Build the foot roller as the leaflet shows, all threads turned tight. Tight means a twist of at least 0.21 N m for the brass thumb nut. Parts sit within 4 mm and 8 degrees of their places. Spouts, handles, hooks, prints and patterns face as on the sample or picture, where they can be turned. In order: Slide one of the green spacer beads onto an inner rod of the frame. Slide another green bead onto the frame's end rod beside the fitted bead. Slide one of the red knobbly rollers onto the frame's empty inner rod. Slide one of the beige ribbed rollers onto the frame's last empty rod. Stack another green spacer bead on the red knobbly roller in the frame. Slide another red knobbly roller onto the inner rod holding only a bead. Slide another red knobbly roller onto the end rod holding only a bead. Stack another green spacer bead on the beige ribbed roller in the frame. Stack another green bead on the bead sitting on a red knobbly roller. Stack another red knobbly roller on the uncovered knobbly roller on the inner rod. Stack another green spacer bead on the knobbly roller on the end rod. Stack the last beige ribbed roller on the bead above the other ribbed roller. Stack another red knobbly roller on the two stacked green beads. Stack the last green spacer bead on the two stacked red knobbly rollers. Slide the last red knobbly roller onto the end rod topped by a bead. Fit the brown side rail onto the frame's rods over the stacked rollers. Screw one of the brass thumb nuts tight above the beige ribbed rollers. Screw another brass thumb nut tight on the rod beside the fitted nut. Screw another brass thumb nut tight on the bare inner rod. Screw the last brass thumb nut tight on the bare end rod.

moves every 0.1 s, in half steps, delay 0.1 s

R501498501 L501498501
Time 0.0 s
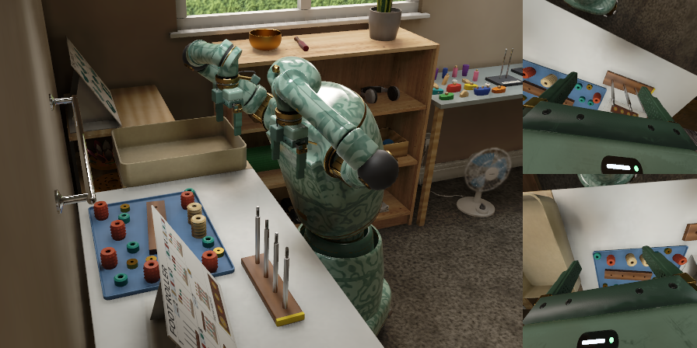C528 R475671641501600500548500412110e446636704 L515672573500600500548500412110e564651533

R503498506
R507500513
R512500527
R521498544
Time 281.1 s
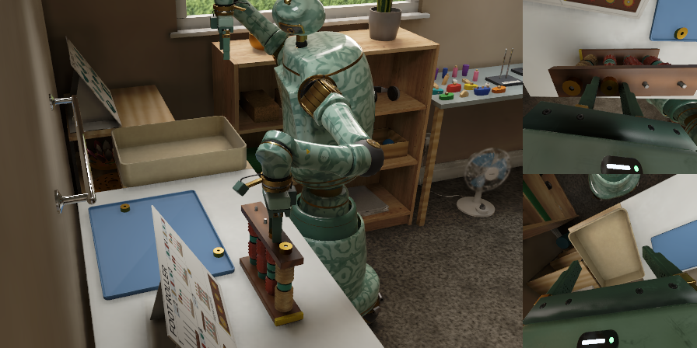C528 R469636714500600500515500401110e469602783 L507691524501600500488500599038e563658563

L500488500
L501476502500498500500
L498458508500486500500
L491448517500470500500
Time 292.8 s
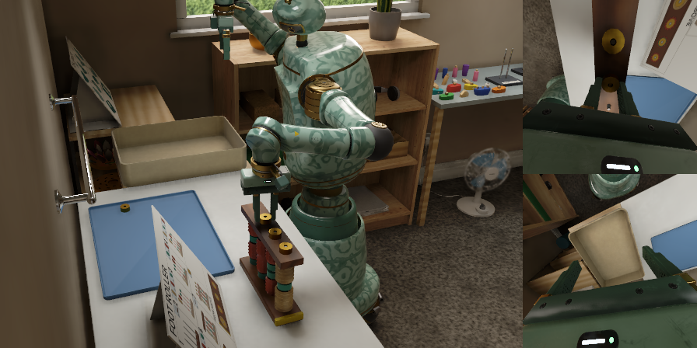C528 R469636714500600500515500401110e468602783 L502689539501600500400501502028e568649563

L503502498500608500500
L503502498500610500500
L503502498500608500500e499514498
L502502496500608500500
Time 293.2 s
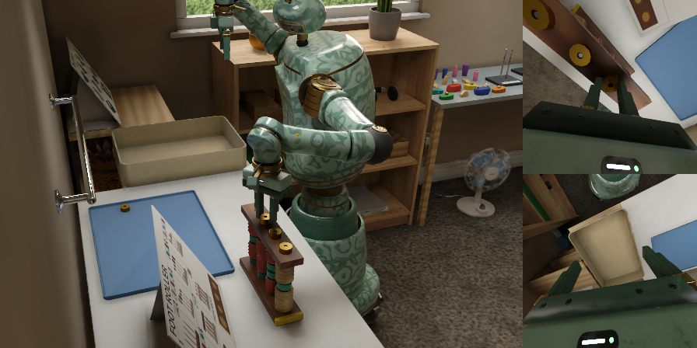C528 R469636714500600500515500401110e468602783 L503689539501600500433501574028e568651563

L502502496500610500500
L501502497500602500500
L501502497500564500500e499510498
hold
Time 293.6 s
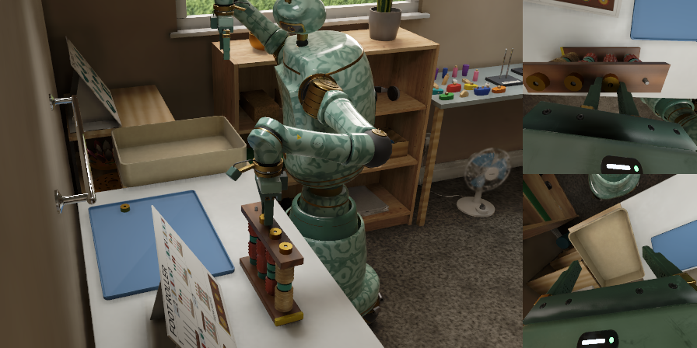C528 R469636714500600500515500401110e468602783 L503689538501600500501500600028e567653563

L500502500500504500500
hold
L500502500500500500514
hold
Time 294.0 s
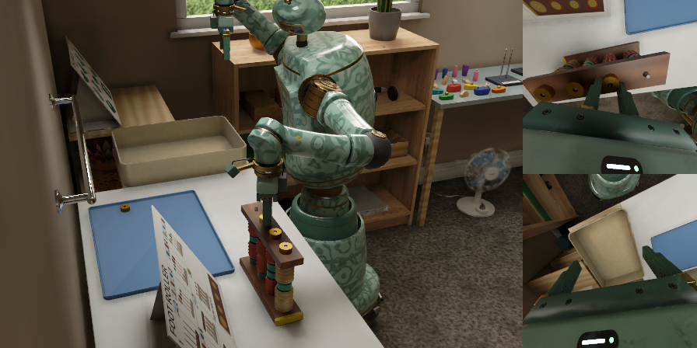C528 R469636714500600500515500401110e468602783 L503689538501600500506500600028e567653563

hold
hold
L501498502500492500500
L501498502500454500500
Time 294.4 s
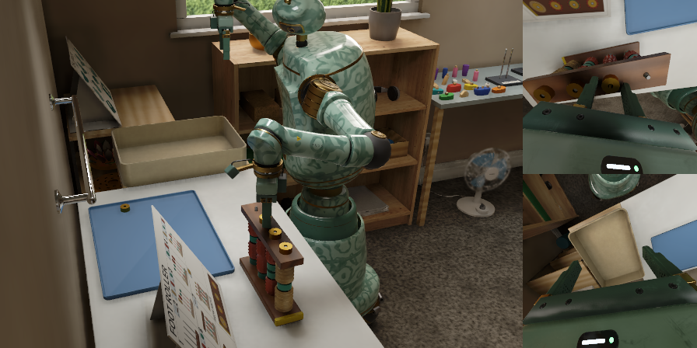C528 R469636714500600500515500401110e468602783 L503690538501600500506500600042e567653563

L500500500500416500500
L500500500500398500500e504494500
L500498500498394501500
L500498500498392501500
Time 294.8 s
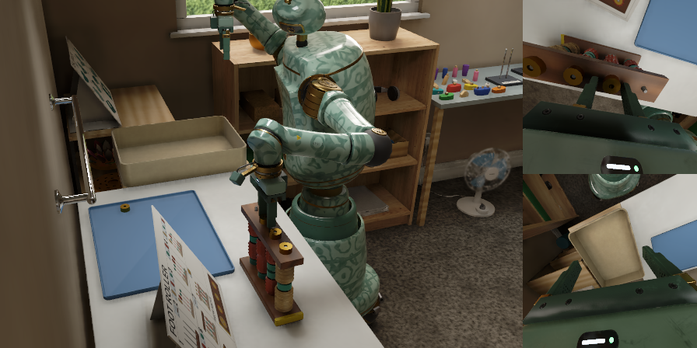C528 R469636714500600500515500401110e468602783 L503690538501600500455500589042e567652563

L500500500500394500500
L498500501500394500500e503494501
L498498501500392500500
L500498500500392500500
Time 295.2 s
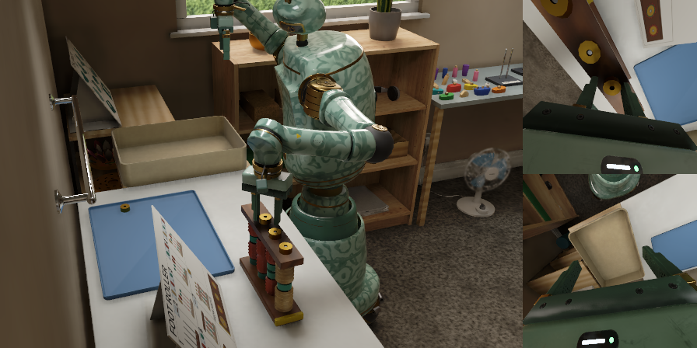C528 R469636714500600500515500401110e468602783 L502690538501600500402501520042e568649563

L501500502500394500500
L501500502500394500500e503494501
L500498500500392500500
L500498500500392500500
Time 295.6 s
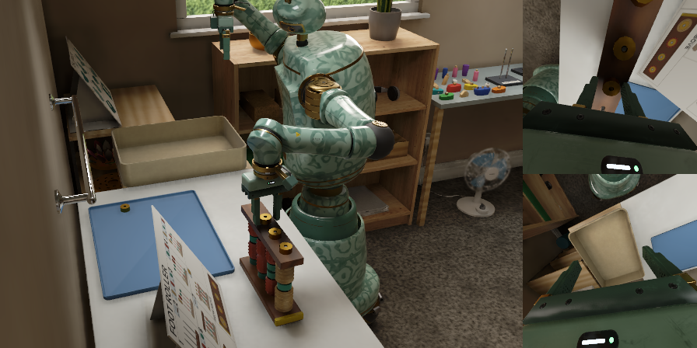C528 R469636714500600500515500401110e468602783 L502689538501600500418500443042e568647564

L500500500500394500500e500492500
L498498501500394500500
L498498501500394500500
L501500502500394500500
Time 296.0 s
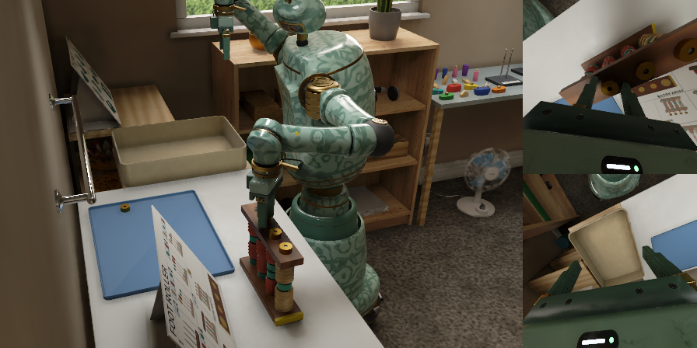C528 R469636714500600500515500401110e468602783 L502689538501600500485500401042e568644564

L501500502500392500500e504490502
L500498500498392501500
L500498500500394500500e500496500
L500498500501394502500
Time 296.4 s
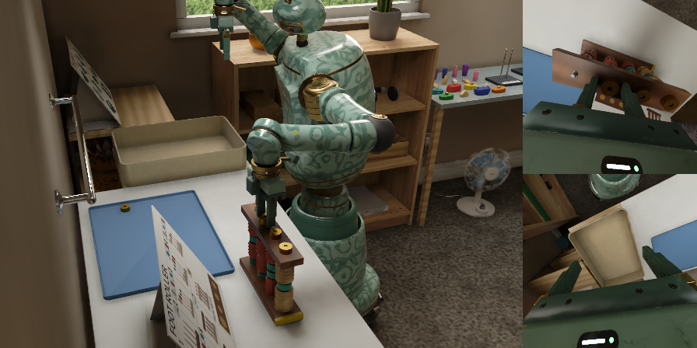C528 R469636714500600500515500401110e468602783 L502689538501600499553499415042e568642564

L500500500501394502500
L500500500500394500500
L500498500500394500500
L500498500500392500500e498490501
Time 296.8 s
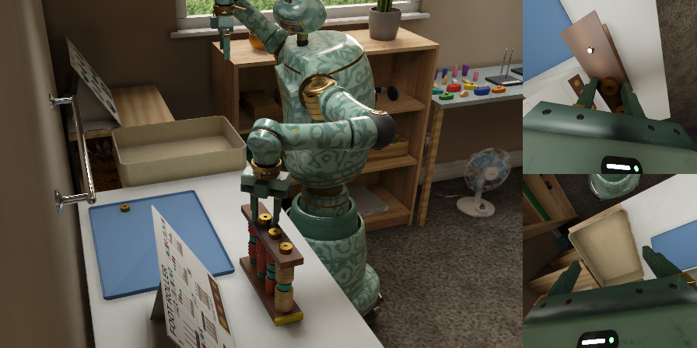C528 R469636714500600500515500401110e468602783 L502689538501600500598499478042e568640564

L500500500500400500500
L500500500500438500500
L501498502500478500500
hold
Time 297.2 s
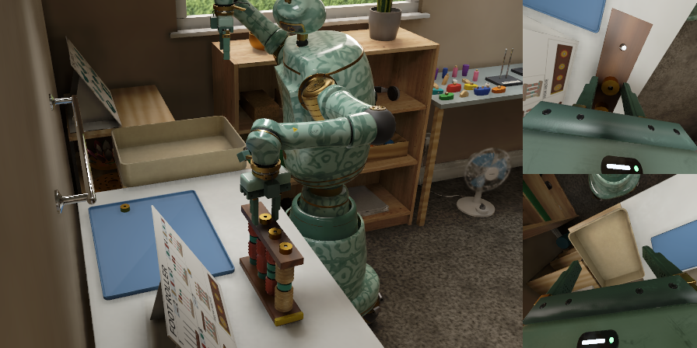C528 R469636714500600500515500401110e468602783 L501689538501600500589499545042e568637564

L501498502500500500460
L500500500500502500460
L500500500500502500462
hold
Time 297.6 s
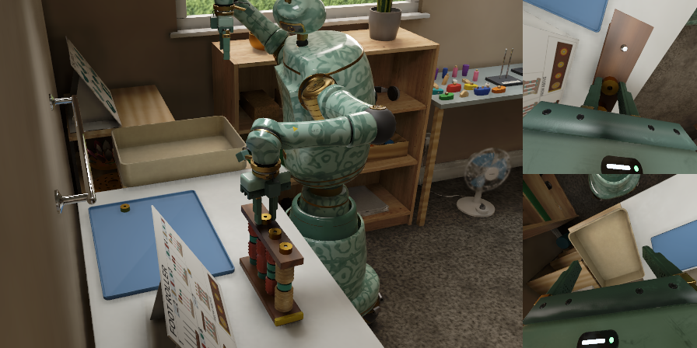C528 R469636714500600500515500401110e468602783 L502689538501600500589499545028e568637564

L500500500500506500500
L500500500500544500500
L500500500500586500500e502514499
L500500500500604500500
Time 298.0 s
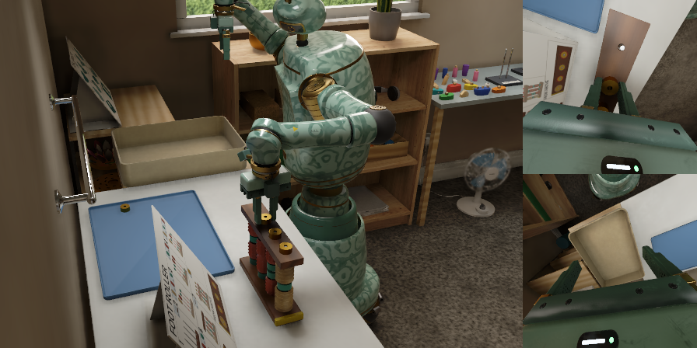C528 R469636714500600500515500401110e468602783 L502689538501600500597499523028e568638564

L500500500500606500500
L500500500500608500500e502516499
L500500500500608500500
L500500500500606500500
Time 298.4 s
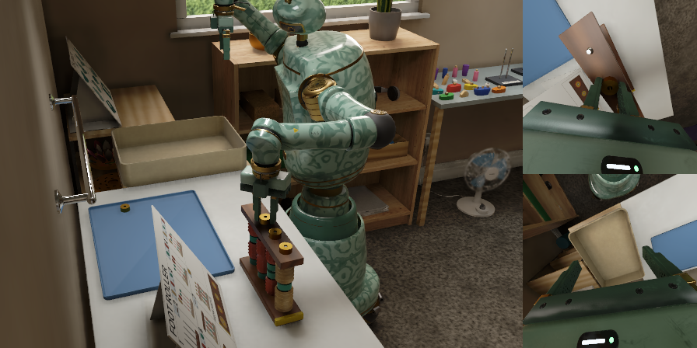C528 R469636714500600500515500401110e468602783 L502689538501600499584499446028e568641564

L500500500500606500500e502514499
L500500500500608500500
L498500501500606500500
L498500501500606500500e496516498
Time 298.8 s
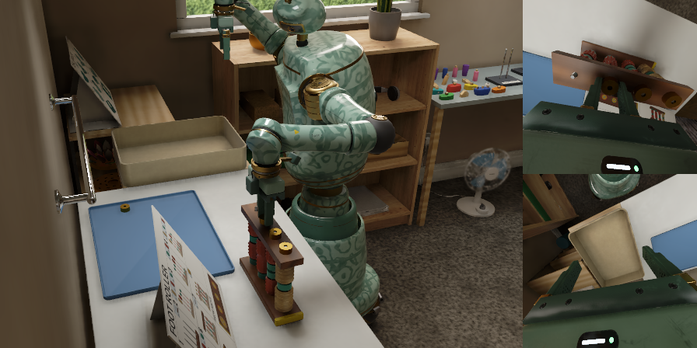C528 R469636714500600500515500401110e468602783 L502689538501600499529499404028e568643564

L498500501500608500500
L498500501500608500500
L500500500500608500500
L498500501500606500500
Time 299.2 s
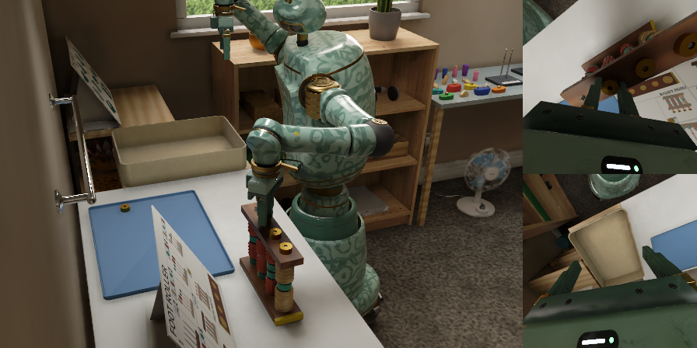C528 R469636714500600500515500401110e468602783 L502689538501600499452500412028e568646564

L498500501500606500500e494514497
L498500501500608500500
L500500500500608500500
L500500500500606500500
